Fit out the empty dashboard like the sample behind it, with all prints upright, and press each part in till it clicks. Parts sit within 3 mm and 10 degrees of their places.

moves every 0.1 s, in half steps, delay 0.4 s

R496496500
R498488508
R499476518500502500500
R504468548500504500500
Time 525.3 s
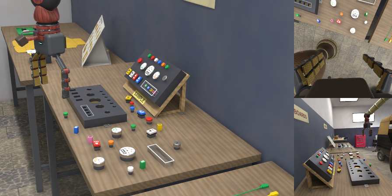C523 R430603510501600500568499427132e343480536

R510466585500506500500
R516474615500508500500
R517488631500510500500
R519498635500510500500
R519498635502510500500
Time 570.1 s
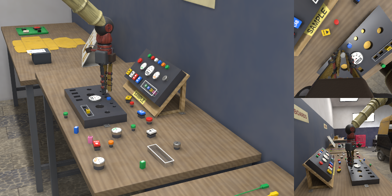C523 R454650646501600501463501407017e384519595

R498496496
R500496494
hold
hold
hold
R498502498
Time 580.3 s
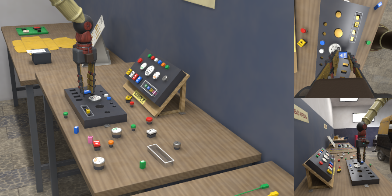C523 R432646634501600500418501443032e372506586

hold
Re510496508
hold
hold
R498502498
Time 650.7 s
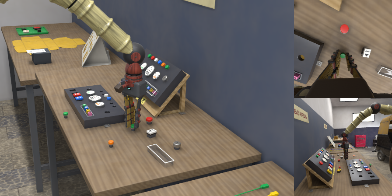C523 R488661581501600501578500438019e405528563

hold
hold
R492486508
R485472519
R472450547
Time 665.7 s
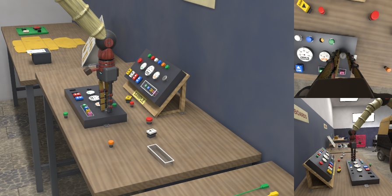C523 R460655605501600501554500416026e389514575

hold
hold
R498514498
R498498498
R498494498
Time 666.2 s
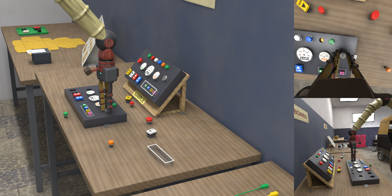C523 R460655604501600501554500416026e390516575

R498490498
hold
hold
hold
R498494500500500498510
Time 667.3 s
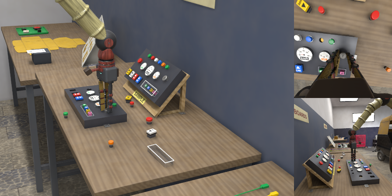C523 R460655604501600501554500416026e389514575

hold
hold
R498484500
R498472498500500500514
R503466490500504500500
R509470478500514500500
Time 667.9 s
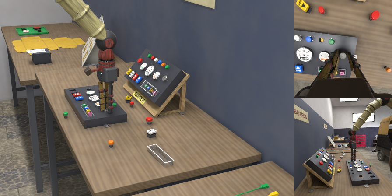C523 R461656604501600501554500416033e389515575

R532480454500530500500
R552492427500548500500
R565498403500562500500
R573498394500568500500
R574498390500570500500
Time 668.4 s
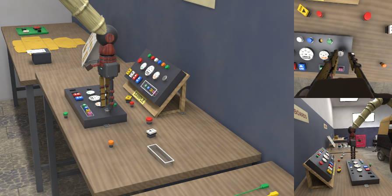C523 R462649601501600501548500412040e387512573

R574496392498570498500
R572494391498570498500
R574496392498570498500
R574498392498568500500
R573502394500568500500
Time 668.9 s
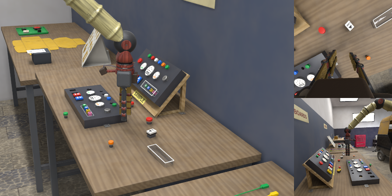C523 R482650575500600501490501400047e397517560

R569514399500566498500
R561526409498560498500
R548530428498546498500
R535524450498534498500
R518512471498520498500
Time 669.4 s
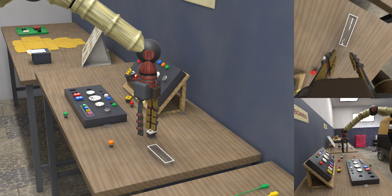C523 R502650546500600501432501426047e408529546

R507500488498508498500
hold
R496496500
R496498500500500500500
hold
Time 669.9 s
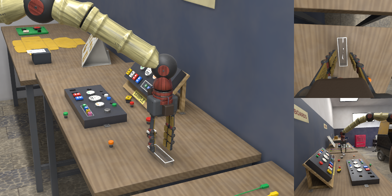C523 R513657531500600501412501453047e417543537

hold
hold
hold
hold
R496496502
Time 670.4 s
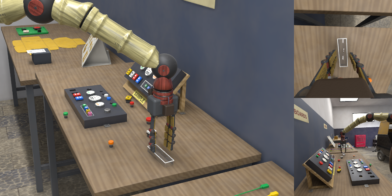C523 R513657530501600500411501454047e417544537

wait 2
R496494500
hold
R496502502
R496516502500498498500
R496524502
R496522502500498500500
R498514502500500500484
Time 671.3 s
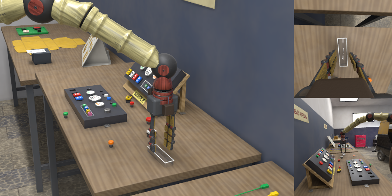C523 R513657531501600500412501453047e417543537

R498508500
hold
R496498500
hold
R496496500500500500460
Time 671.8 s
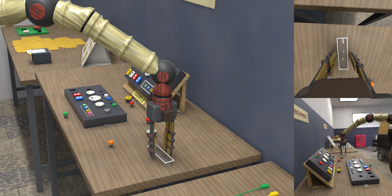C523 R513662531501600501412501452047e418546537

hold
hold
hold
hold
hold
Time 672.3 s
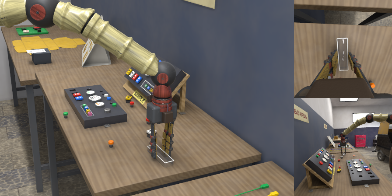C523 R513663531501600501412501453035e418547537

hold
R490484507
R479470519
R456442544
R431424567500502500500
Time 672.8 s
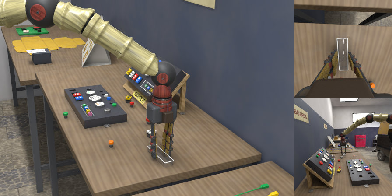C523 R513663531501600501412501453035e418547537

R414428584
R405450591500502502500
R403476595500504502500
R405490595
R405498595502504504500
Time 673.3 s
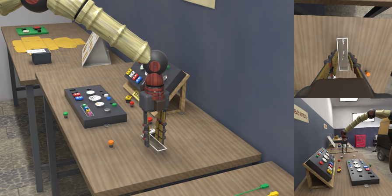C523 R505653539502600500412502453035e411532542

R405496595502504502500
R403496595
R401496595502502502500
R403496595502504502500
R405498593
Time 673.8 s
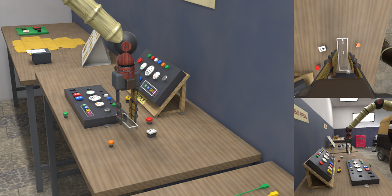C523 R480647564502600500410502456035e395514554

R411502590500504502500
R418508580
R435514565502502502500
R452518548
R471514527
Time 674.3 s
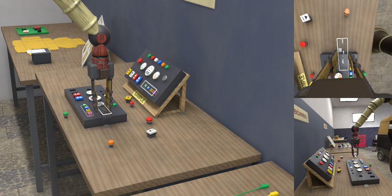C523 R455647590502600500409502458035e381505566

R487504511
R496498502
hold
hold
hold
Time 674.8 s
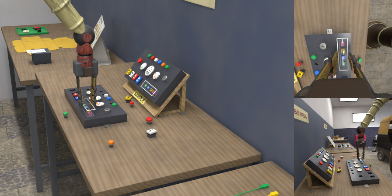C523 R439651605501600500408501460035e375504574

hold
R500498498
hold
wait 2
R502500498500500504500
R504504498500500508500
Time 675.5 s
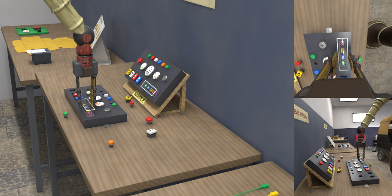C523 R439652606501600501408501460035e375504574

R504508498500500508500
R500508500
R492504502
R486502503500500496500
R488502501500500494500
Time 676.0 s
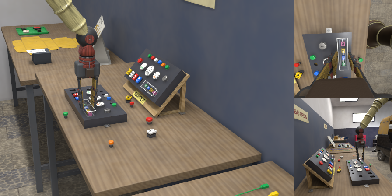C523 R440653605497600500408497460035e378506574

R492504500500500494500
R496504498500500496500
R498504496500500498500
hold
hold
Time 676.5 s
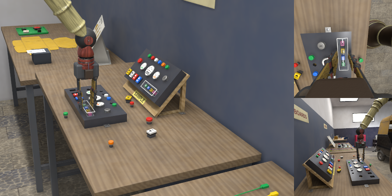C523 R439654606499600501408499460035e377506575

R498510498
R498518498
R498524498
R498528498
R498528498
hold
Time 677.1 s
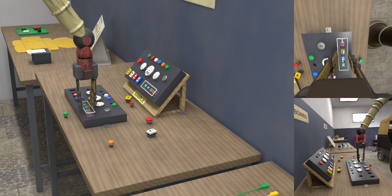C523 R439654606501600501408501460035e377506575

hold
R498512498
R498500498
R498494498
R498492498
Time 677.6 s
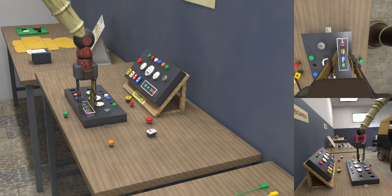C523 R439654606501600501408501460035e378507575

hold
R498490498
hold
hold
R498494498500500500510
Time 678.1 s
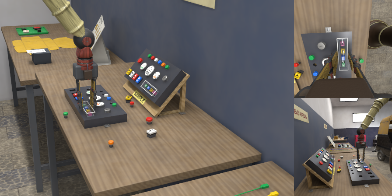C523 R439654606501600501408501460035e377506575

R498496498500500500506
hold
hold
hold
R498498498
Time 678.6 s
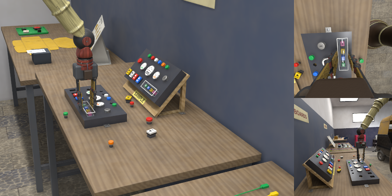C523 R439654606501600501408501460035e377506574

hold
hold
hold
R498484500
R498470498
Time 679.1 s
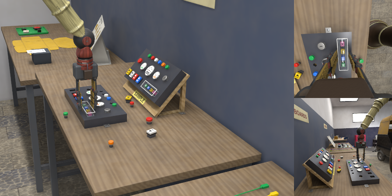C523 R439654605501600501408501460041e377506574

R500464494
R505470482500500500490
R522480455
R538492422
R553498395
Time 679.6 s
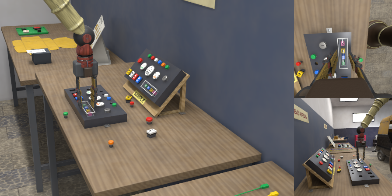C523 R439651605501600501408501460041e375505574

R560498379
R562498375
R560502375
R560514381
R554528391
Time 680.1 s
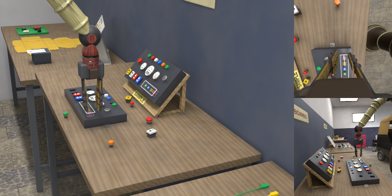C523 R449648587500600502408501460032e378503566

R543534412
R531528436
R516516465
R507504484
hold
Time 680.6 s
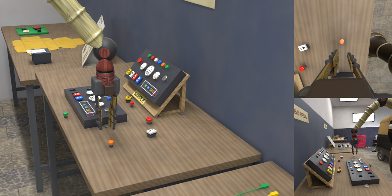C523 R465652555500600502408501460031e389509550

hold
hold
hold
hold
R496496500
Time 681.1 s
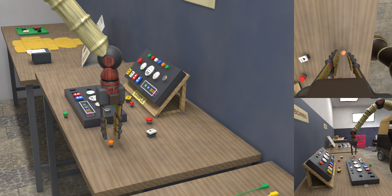C523 R469656548501600501408501460031e393514546

hold
R496496502
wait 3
R496506498
R496514498
R496520498
R500516500500500498484
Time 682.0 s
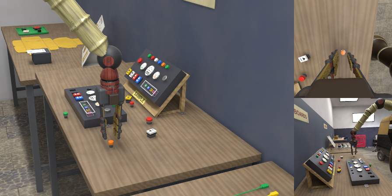C523 R469656549501600501408501460031e393514546

R498512500
R498504500
Re516504503
hold
R496498500500500500476
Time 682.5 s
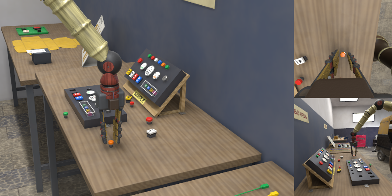C523 R469661548501600501408501460031e395516546

hold
hold
hold
hold
hold
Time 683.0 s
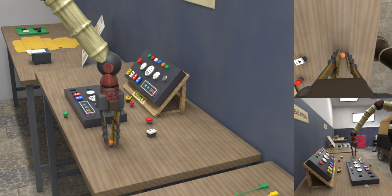C523 R469661548501600501408501460018e396516546

hold
hold
R498488504
R497476512
R496448538500496500500
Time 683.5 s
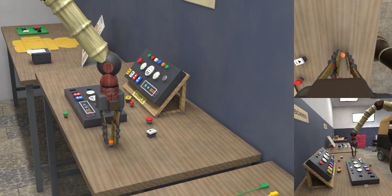C523 R469661548501600501408501460018e396516546

R491430566500494500500
R489430596498492500500
R486450615500488502500
R490472626502488502500
R492488626502488500500
R488498624502488500500
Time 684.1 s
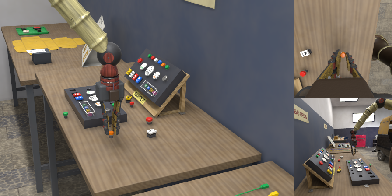C523 R469652556502600501409502458018e391511550

R488498624502488500500
R488496626502488500500
R488498624502488500500
R488504614502490500500
R491510602502492498500
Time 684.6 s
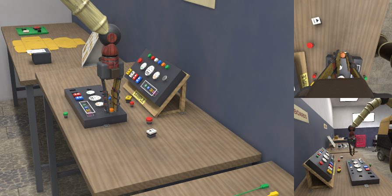C523 R466646588501600500414501448018e388509566

R492516580502492498500
R493518556502494500500
R494512530
R497504512
hold
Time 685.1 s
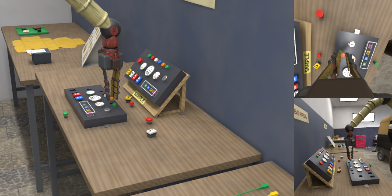C523 R463647620501600500420500440018e388514581

R498496500
hold
hold
hold
hold
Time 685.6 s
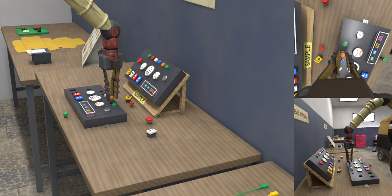C523 R462650628501600501422501438018e389518586

R498496496
hold
hold
hold
R498502498
R498506498
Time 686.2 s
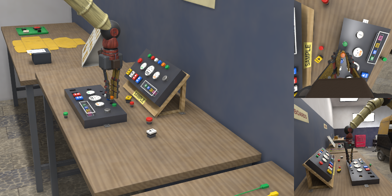C523 R462650628501600501422501438018e389518586

R498508498
R498508500
R498510500
R498510500
R498514498
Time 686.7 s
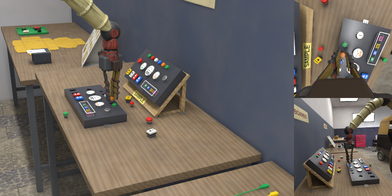C523 R462652628500600501422501438018e389518586

R498510498
hold
hold
R498512498
R498520498
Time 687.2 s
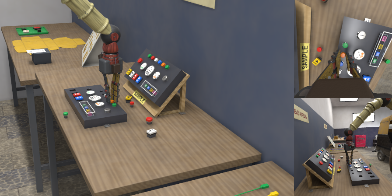C523 R462655628500600501422501438018e390520587

R498528498
R498534498
R498534496
R498534496500498500500
hold
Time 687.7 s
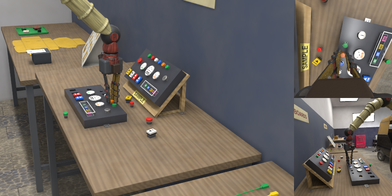C523 R462655628501600501422501438018e391521587

hold
R498516496
R498500496
R498494496
R498490496
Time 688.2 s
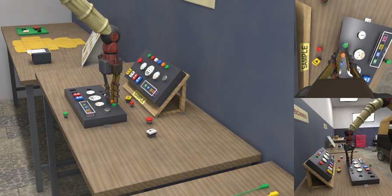C523 R462655628501600500422501438017e391522588

hold
hold
hold
R498494498500500500510
R498496498500500500507
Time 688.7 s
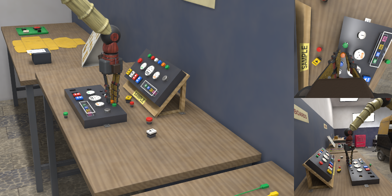C523 R462655628501600501422501438017e390521587

hold
hold
hold
hold
hold
hold
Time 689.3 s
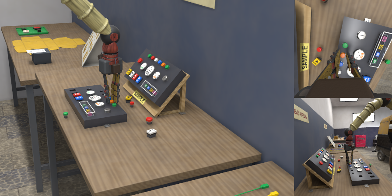C523 R462655628501600501422501438026e390520587

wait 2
R498486498
R498476498500500500519
R502468492
R511472483
R530482457500498500500
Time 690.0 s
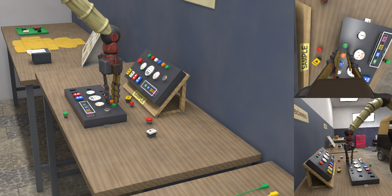C523 R462655628501600501422501438025e390520587

R550492430500496500500
R565498407500496500500
R573498398500496500500
R575498394500496500500
R573498396500496498500
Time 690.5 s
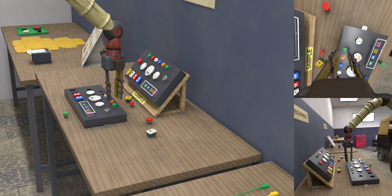C523 R467650622501600501422501437037e390518584

R573496396498496498500
R571498397498494498500
R567508405
R560518413500496498500
R547522432
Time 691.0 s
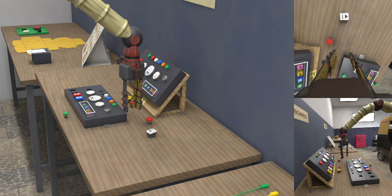C523 R487650595500600501425501434044e400523570

R532518452498498498500
R515508473
R505498488
R500494498
hold
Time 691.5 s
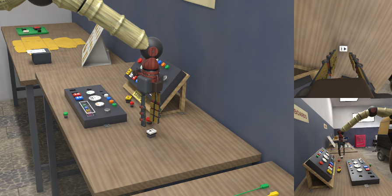C523 R504654572500600501427501431044e411534558

hold
hold
hold
R496496502
hold
R496496502
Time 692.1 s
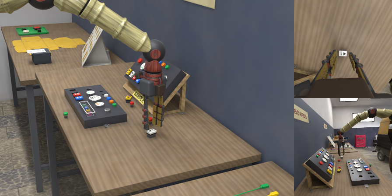C523 R506655569501600501427501431044e413536557

hold
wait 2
R496504500500506500500
R494514500500512500500
R494520500
R496516500500504500484
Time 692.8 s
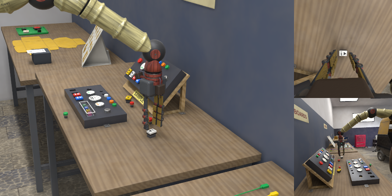C523 R506655570501600500427501431044e413536557

R498510502
R498504502
hold
hold
R496496498500500498466
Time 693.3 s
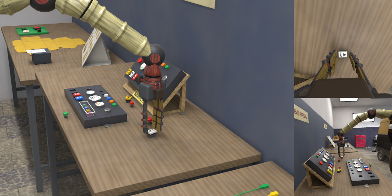C523 R506659570501600500424501435044e414539557

hold
hold
hold
R498496502
hold
